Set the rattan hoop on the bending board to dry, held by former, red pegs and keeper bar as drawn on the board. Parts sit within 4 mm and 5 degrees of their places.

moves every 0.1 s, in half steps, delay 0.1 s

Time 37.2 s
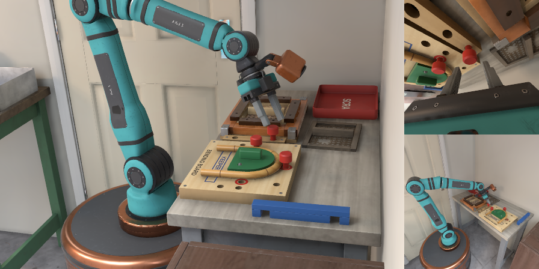C522 R540637596533586461576500565047

hold
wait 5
R498498500
hold
hold
R498498500500500500460
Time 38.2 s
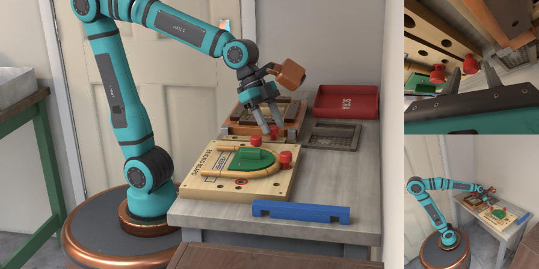C522 R540641596534586461576500565047

R498498500500500500460
R498498500500500500460
R498498500500500500490
R498486500500500500490
R498466500500500500490
R498432500
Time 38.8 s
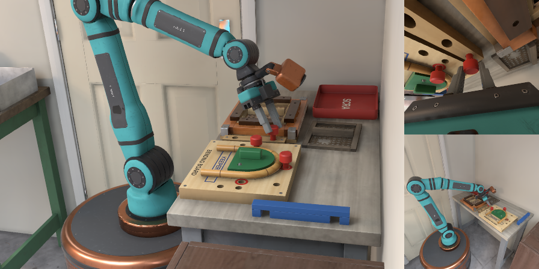C522 R540641596533586461576500565030

R498396498
R490382479
R475386444
R459412407
R446440379
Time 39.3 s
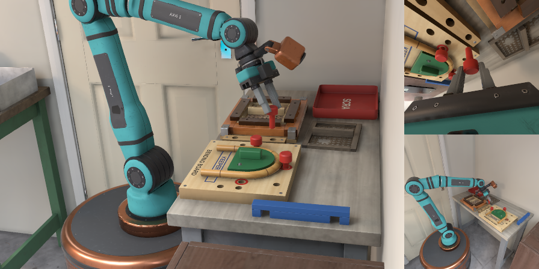C522 R539624593534586461576500565030

R439464365
R436480357
R434492356
R436498355
R436508355
